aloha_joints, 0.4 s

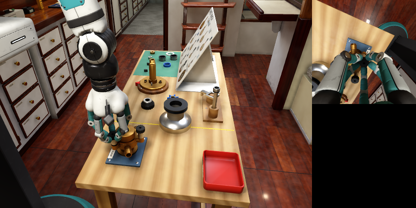R joints -8 36 128 0 16 -144, 445 57 104, 0 0 -100, -89 46 0, 23, tips 0 -20 146, 19 -6 147, 12 15 146, -11 15 146, -18 -6 147. Torso joints 864. Base. Camera 685 -391 529, -20 80 -56, 97 23 -2
[-0.145, 0.627, 2.239, -0.005, 0.271, -2.512, 0.14, 0.000, -0.020, 0.146, 0.019, -0.006, 0.147, 0.012, 0.015, 0.146, -0.011, 0.015, 0.146, -0.018, -0.006, 0.147, 0.864, 0.000, 0.000, 0.000]

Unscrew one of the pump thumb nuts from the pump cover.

[-0.147, 0.629, 2.236, -0.013, 0.275, -1.993, 0.17, 0.000, -0.022, 0.146, 0.021, -0.006, 0.147, 0.012, 0.017, 0.146, -0.013, 0.018, 0.147, -0.021, -0.007, 0.147, 0.864, 0.000, 0.000, 0.000]
